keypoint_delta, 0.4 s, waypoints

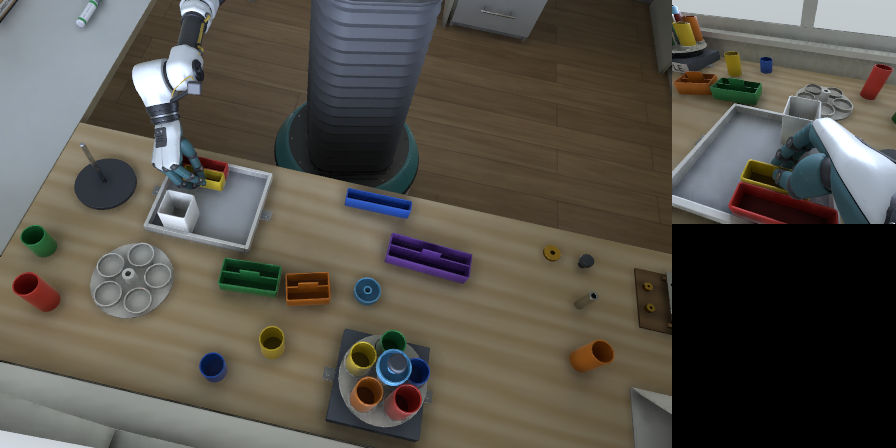R -222 936 593, 50 85 -17, -27 -3 -96, 0, tips 15 40 124, 24 52 126, 6 53 125, -10 43 56, -22 42 51. Base. Camera 1737, 7 88 47, 100 -8 0

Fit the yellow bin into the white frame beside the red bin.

R500503500t500498500i500502500m500502500r500499500l500500500 B500500500
